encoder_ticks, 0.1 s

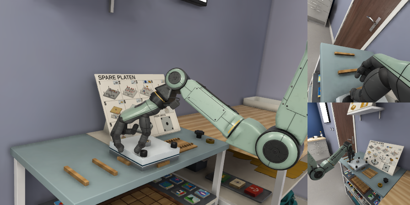R joints -12 6 111 23 -85 -33, 543 201 67, 2 3 -100, 64 76 4, 32, tips 23 35 147, 31 86 150, 8 86 150, -13 49 79. Torso joints 674. Base. Camera -91 691 377, 73 -66 -19, -65 -75 9
1908,2120,3312,2309,1081,1674,32,23,35,147,31,86,150,8,86,150,-13,49,79,674,0,0,2048

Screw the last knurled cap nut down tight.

1929,2107,3327,2321,1071,1654,39,14,27,148,31,86,150,8,86,150,-13,48,79,674,0,0,2047
